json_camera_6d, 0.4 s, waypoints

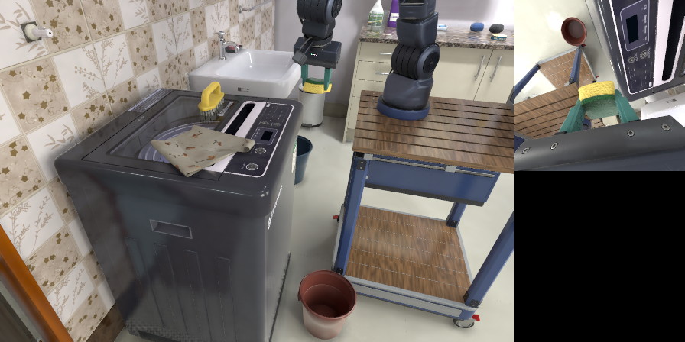R 163 -244 897, 11 59 80, -91 -26 31, 49. Camera 1391, -1 -83 -56
{"arm": {"position": [0.163, -0.244, 0.897], "rotation": [-0.389, 0.769, -0.508, -0.915, -0.257, 0.311], "gripper": 0.049}}

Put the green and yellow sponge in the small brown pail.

{"arm": {"position": [0.232, -0.144, 0.919], "rotation": [-0.423, 0.718, -0.553, -0.902, -0.276, 0.332], "gripper": 0.048}}
